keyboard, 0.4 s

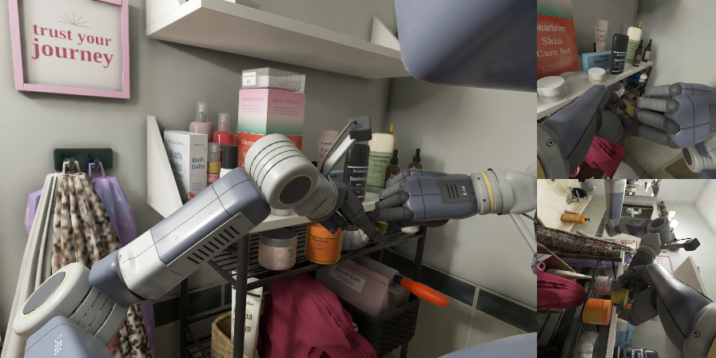R 189 155 505, -48 53 70, -87 -24 -43, 21, tips 15 22 124, 15 74 125, 7 43 66, -10 42 59, -22 41 54. L 179 171 506, 75 65 10, 3 12 -99, 14, tips 17 -27 124, 15 -67 125, 6 -45 63, -10 -43 56, -22 -42 50. Camera 1681, 1 19 98, 100 -6 0

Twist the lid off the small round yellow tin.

R> d2 r3 s2 k17 e24 j6 middle 0 -1 5 ring 0 0 2 L> x14
